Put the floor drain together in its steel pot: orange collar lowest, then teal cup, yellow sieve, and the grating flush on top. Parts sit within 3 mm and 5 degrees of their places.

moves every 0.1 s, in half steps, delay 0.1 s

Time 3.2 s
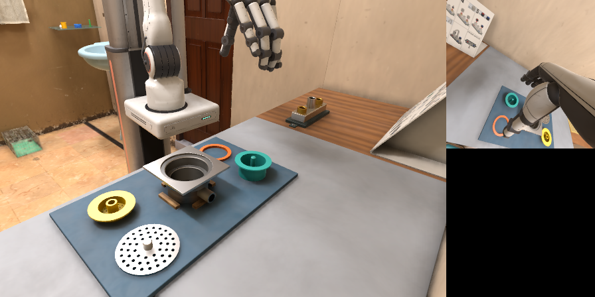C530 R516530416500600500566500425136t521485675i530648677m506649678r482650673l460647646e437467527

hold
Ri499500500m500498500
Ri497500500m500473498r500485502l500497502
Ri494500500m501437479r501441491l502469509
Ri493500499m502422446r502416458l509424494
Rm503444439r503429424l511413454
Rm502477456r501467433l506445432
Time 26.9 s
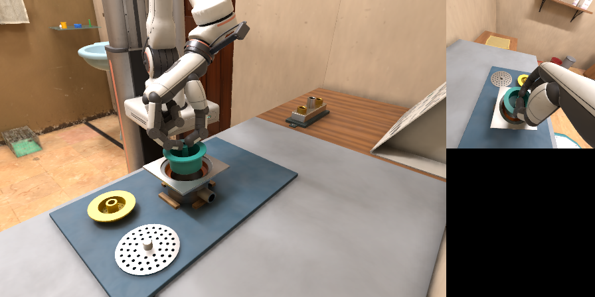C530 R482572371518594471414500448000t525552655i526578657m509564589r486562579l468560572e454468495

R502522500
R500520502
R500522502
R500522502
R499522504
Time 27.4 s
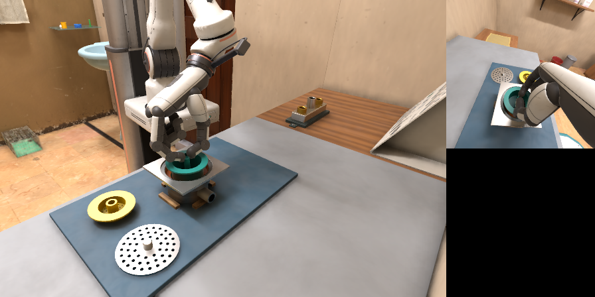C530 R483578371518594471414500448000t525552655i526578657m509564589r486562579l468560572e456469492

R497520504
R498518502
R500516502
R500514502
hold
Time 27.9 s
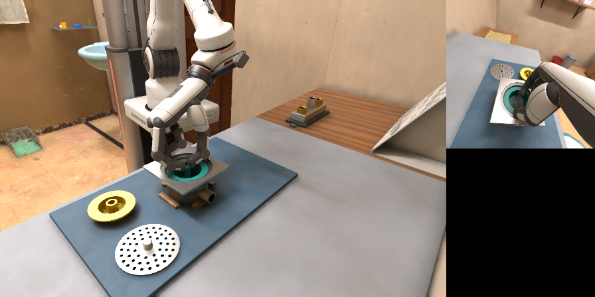C530 R483583372518594471414500448000t525552655i526578657m509564589r486562579l468560572e456470491

hold
hold
hold
Rt500504498i501496498
Rt500501499i500498499
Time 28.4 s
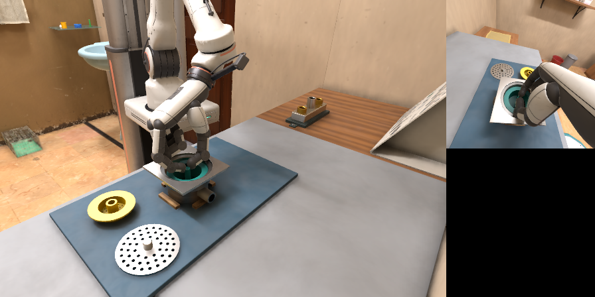C530 R483584372518594471414500448000t524552655i526578657m509564589r486562579l468560572e457470490

R500494500t500499500i500501500
R500492500t500498500i500502500
Rt500497500i500503500
R498498502t500496500i499506500m500499505r500499502l500499502
Rt500498500m500499508r500497509l501496505
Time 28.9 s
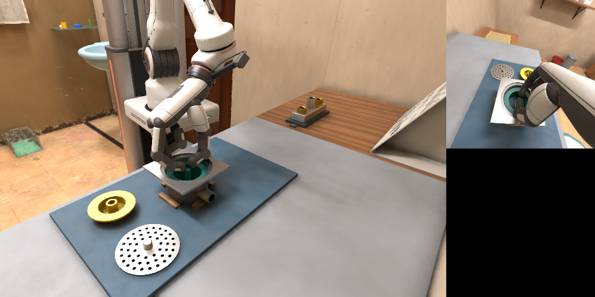C530 R483583372518594471414500448002t524549655i526581657m509564590r486561579l468560572e457470491

Rm500499508r500498506l501497508
R498496502t500501500m499501506r500496506l502496506
R494482499i500500499m499502505r500497505l501499507
R485470493500502500500t500499500i500502499m500500503
R463474481500506500500t500493500i499507499m500500503r500500503l500501504
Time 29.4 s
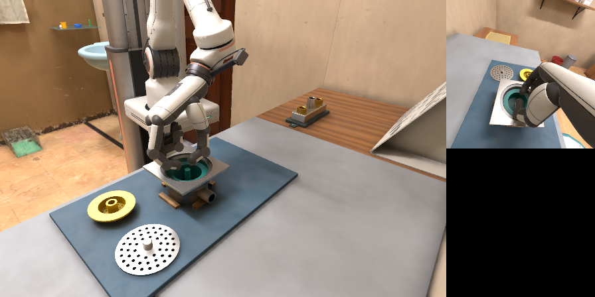C530 R481579371518594471414500449005t524549655i525585657m509564600r486556590l470555583e456469492

R440488471500510502500t500492500i499507500m500500503r500500503
R424498460500512502500m500500503r500501502
R417502456498512500500m500499502r500501502
R415508456498514500500
R420512459498514502500m500499501
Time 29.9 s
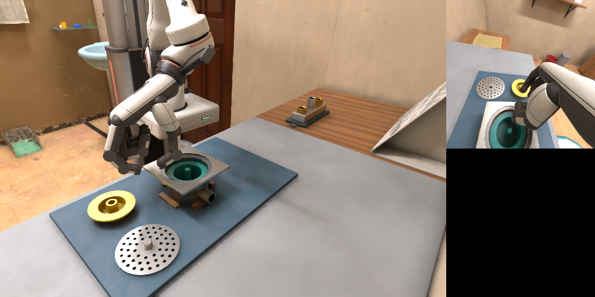C530 R461579360515594469409501458016t524540655i524592657m509563604r486557593l469556585e453471486

R432518463500512502500m500499502
R446520472500510502500
R466522484498506502500
R485524493498504502500
R496516499
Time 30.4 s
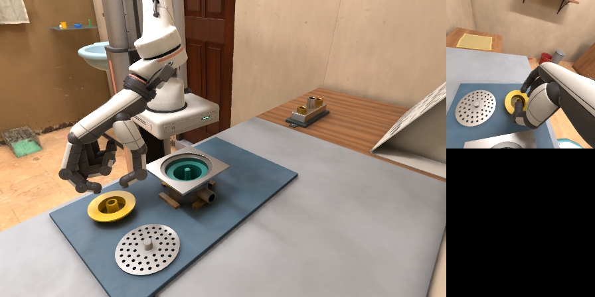C530 R449585353512594468406500465015t524540655i524592657m509562606r486557593l469556585e452474478

hold
hold
hold
R500498502
hold
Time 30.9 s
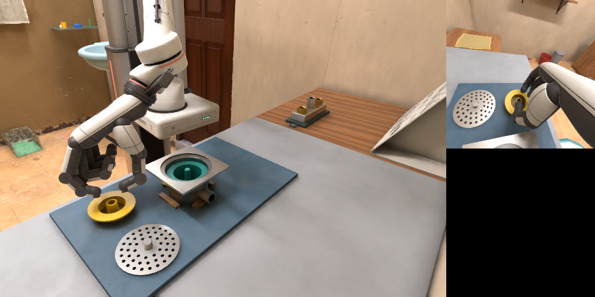C530 R448586353511594468406499465015t524540655i524592657m509562606r486557593l469556585e452474477

hold
hold
hold
R496514499
R492528499t500503500i500497500
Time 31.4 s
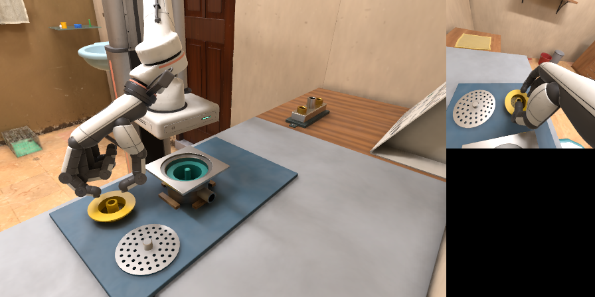C530 R448586353511594468406499465015t524540655i524592657m509562606r486557593l469556585e452474477

R492530499t500505500i501495500
R498520500i501495500
R500510502t500503500i501495500
Rt500502500i500495500
Rt500502500i500495500
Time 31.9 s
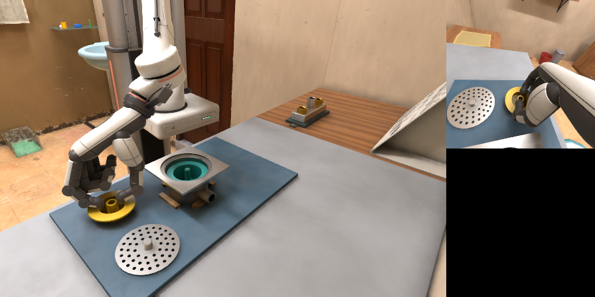C530 R447592353511594468406500465007t524546655i525586657m509562606r486557593l469556585e453475474

Rt500503500i500494500
Rt500503500i501494500
Rt500504500i501494500
Rt500501499i500498498m500500499
Rt501504497i501495496m500500497r500500497l501500497
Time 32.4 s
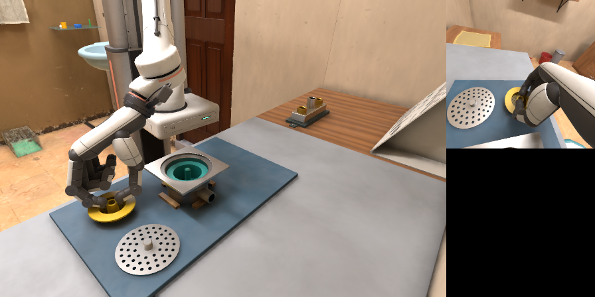C530 R447592353511594468406499465003t524547656i526581658m509562606r486557593l469556585e453475474

Rt501507496i501493495m500499495r500500496l501501496
Rt501508496r500500496
R500496502t501509496i502492496m500500495r500500496l501501496
R502482502m500500495r500500496
R505466505r500501496l501501497
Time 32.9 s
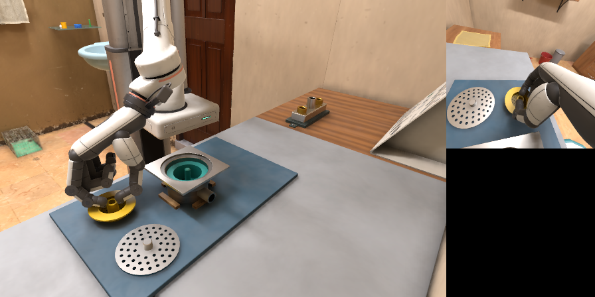C530 R447591353511594468406500465003t525547655i526581657m509562598r486557587l470557579e453475475

R516454511500496500500i501492496m500500496r500501496l500501497
R527446517500494500500m500500496r500501496l500501497
R539438521500494500500
R546436527500494500500m500501496r499501497l500501497
R561448534500490500500
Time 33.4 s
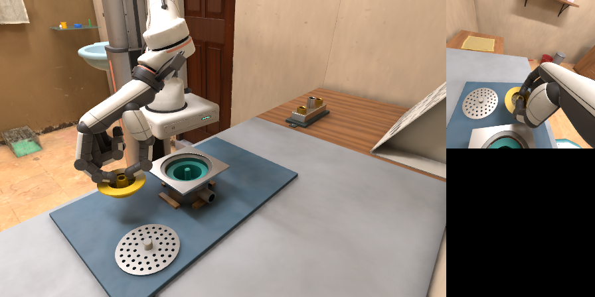C530 R456576357512594468408499461003t525547655i526581657m509562592r486558582l470559575e452471485

R574466540500488498500
R578488541502488498500m500502498r500502498l500500499
R574500540502488498500
R563506534500488498500
R552508528500490498500
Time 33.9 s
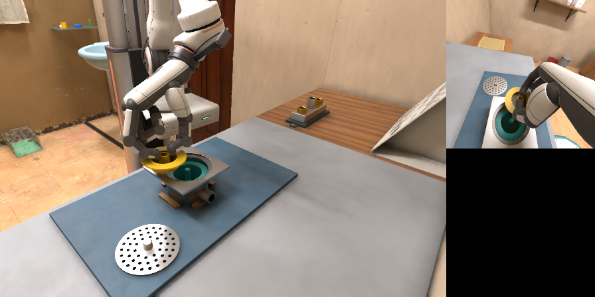C530 R476572368516594469413499451004t525547655i526581657m509564589r486560580l469559573e454469493

R539508521502492498500
R528506515
R515502509500498498500
hold
hold
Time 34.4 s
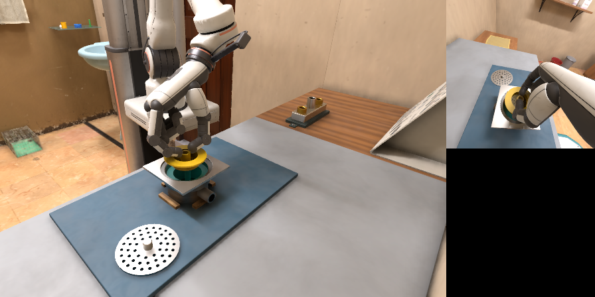C530 R482574371518594470414500448005t525547655i526581657m509564589r486560579l469559573e455469494

hold
hold
hold
hold
R500508502
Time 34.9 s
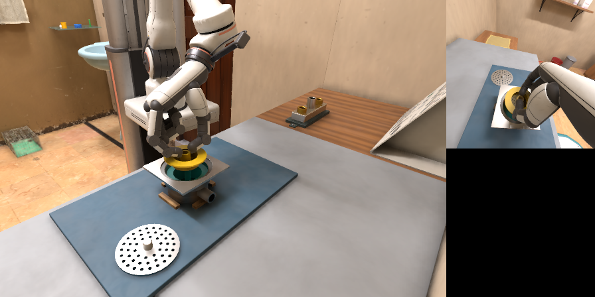C530 R482574371518594471414500448005t525547655i526581657m509564589r486560579l469559573e455469494

R502520502
R502524500
R500522500
R500520502
R500520502
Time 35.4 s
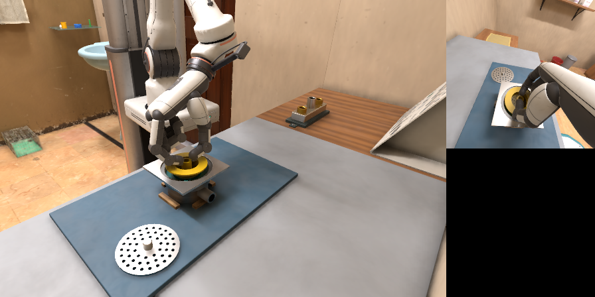C530 R483580371518594471414500448005t525547655i526581657m509564589r486560579l469559573e456469492

R500520502
R498516502
R498508502
hold
hold
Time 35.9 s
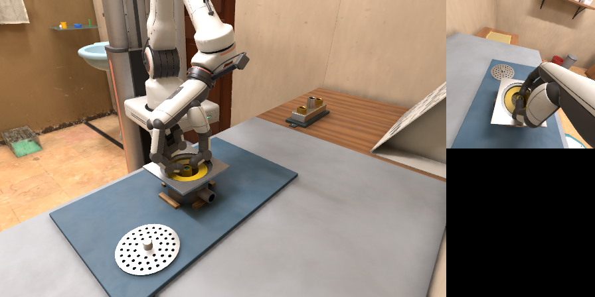C530 R483583371518594471414500448005t525547655i526581657m509564589r486560579l469559573e457470490

Rt500504498i500496498
R500496502t499500500i500499500
R500494502t500499500i500501500
R500494500t500498500i500502500
R500494500t501497500i500503500
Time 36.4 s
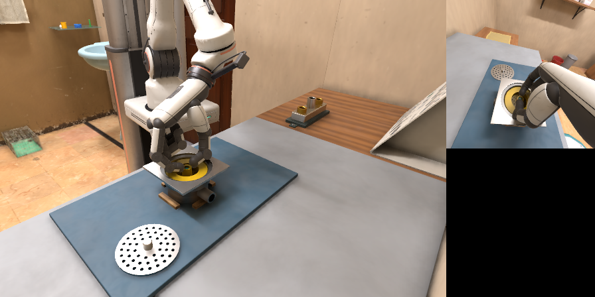C530 R483583371518594471414500448005t524546655i526582657m509564589r486560579l469559573e457470490

Rt500499500i499505500m500498507r500497504l500500503
Rt500501500m500499508r500497509l501497507
Rm500499508r500497509l501498505
R498496500m500500508r500499504l501498507
R497484495m500500503r500500503l501499506
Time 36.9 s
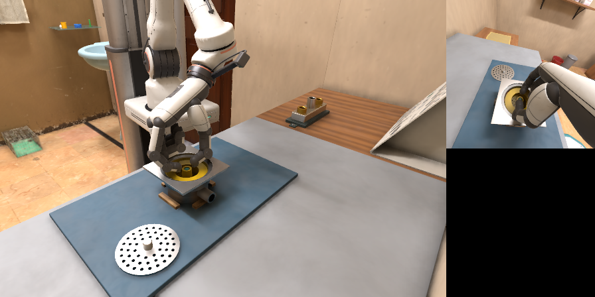C530 R483582371518594471414500448008t525546655i525587657m509562599r486557588l469557579e457470490

R494470487498500500500t500498500i500502500m500500503r500500503l501498504
R488474467496502499500t500496500i500504499m499500503l500500502
R482486444494504497500r500500503l500500501
R477496427492506497500m500500503
R473498416491506496500m500500502r500501502
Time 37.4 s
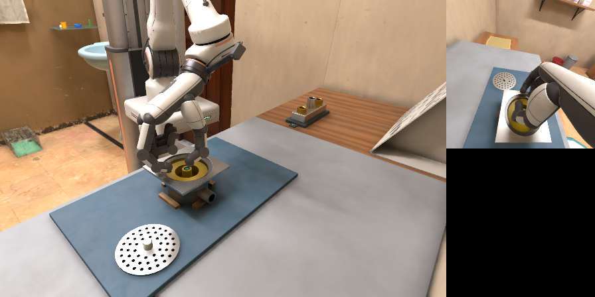C530 R480577361519593468413500450013t525542655i525591656m509562604r486556592l469556584e457470488

R472498411489506496500
R470502411488506498500
R472514418488506498500
R477528429488506498500
R483538446490504498500
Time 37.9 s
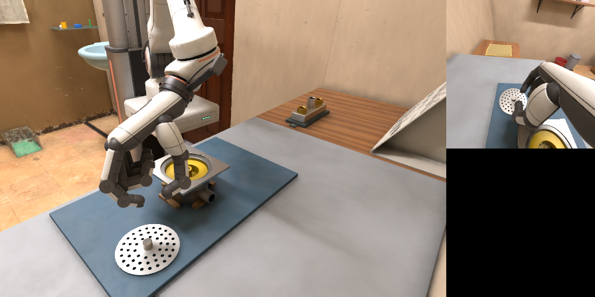C530 R472581335519589458411498455014t525542655i525591656m509562605r486557593l469556584e459479469

R490544466492504499500
R495538485
R499530496
R500516500498500500500
R500506502
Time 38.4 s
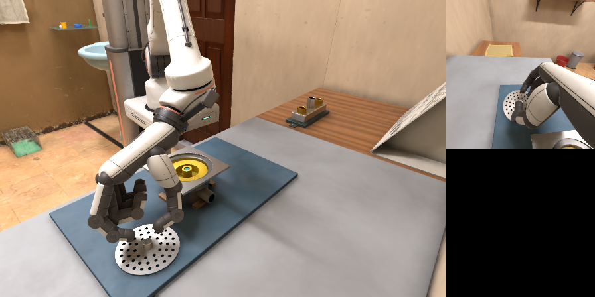C530 R470590330519587456410498457014t525542655i525591656m509562605r486557594l469556584e460484463

hold
hold
hold
hold
hold
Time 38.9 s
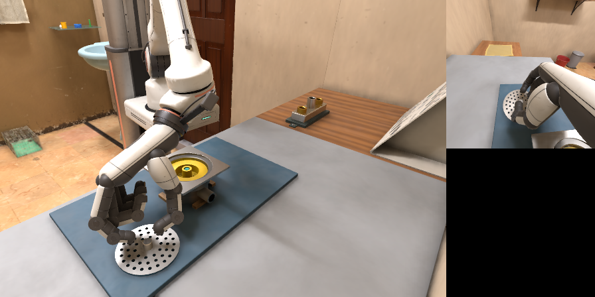C530 R470590330519587455410498457014t525542655i525591656m509562605r486557594l469556584e460483463

hold
hold
R497514504
R497528504t500504500i500497500
R498530502t500506500i500495500
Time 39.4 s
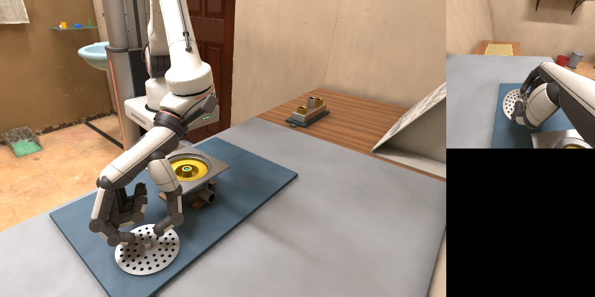C530 R470593330519587455410498457014t525542655i525591656m509562605r486557594l469556584e460484462

R500522502
R499512504i500495500
Rt499497500i500495500
Rt499496500i500495500
Ri501495500
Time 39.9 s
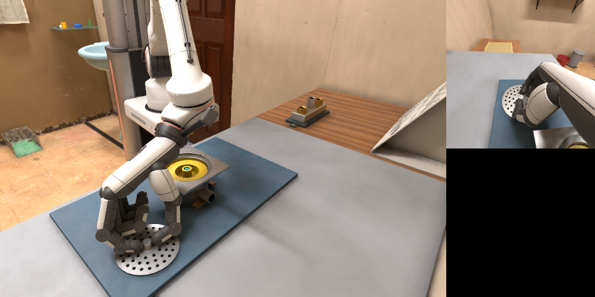C530 R470597330519587455410498457006t525546654i525584657m509562605r486557594l469556584e461485460

Ri501495500
Ri501495500
Rt500503500i500498499
Rt500508498i501494496m500500497r500500497l501500497
Rt501513496i502490494m500500495r500500496l501501496
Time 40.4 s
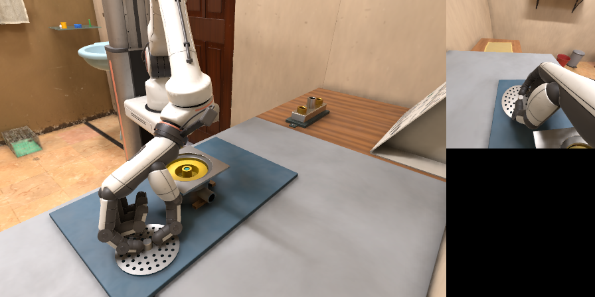C530 R470597330519587455410498457003t525547654i526581657m509562604r486557593l470556584e461485460

Rt500509497i501491495r500500496
R500494502t500504499i501495497m500500495r500500496l501501496
R500480502m500500496r500500496
R501462506t500503499i501496498m500500496r500500496l501501497
R503442515t500505498i500495497m500500496r499501496l500501497
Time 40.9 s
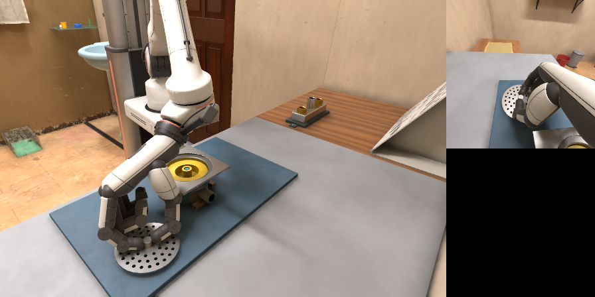C530 R470593331519587455410498457002t525548654i526580657m509562597r486557586l470557578e460484462

R506434525500498500500t501506497i501494496m500500496r499501496l500501497
R511428541500496500500t501507497i501493496m500500496r499501496l500501497
R518434558502496498500t501508496i502492495m500500496r500501497l500501497
R524454578502494498500t501509496i502491495m500501497
R528480591500492498500t501510496i502490495m500501497r500502498l500501498
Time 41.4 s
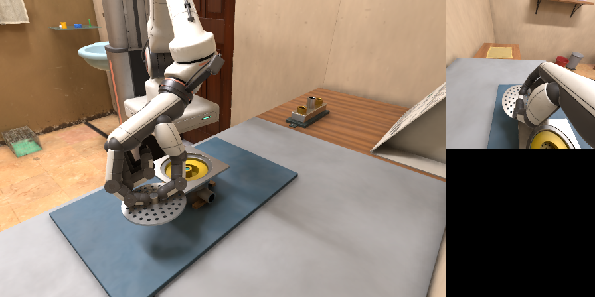C530 R474577344521587456411498454002t525548654i526580656m509563590r486558581l469559573e457474478

R529498595500492498500t501511496i502488495
R526506590502494498500m500501499r499502499
R524508580502494498500
R520508567502494498500
R515506552
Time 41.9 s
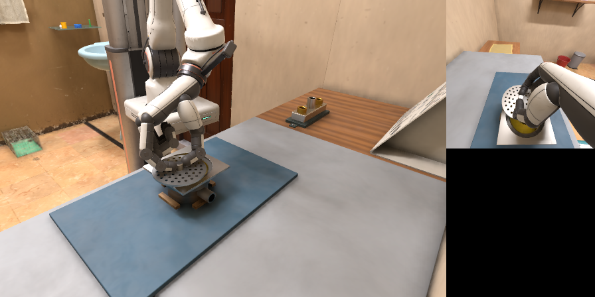C530 R481578366525587457414499449002t524548654i526580657m509564589r485560580l469560572e454469494

R510504536
R505502519502498500500
hold
hold
R498498500502500498500
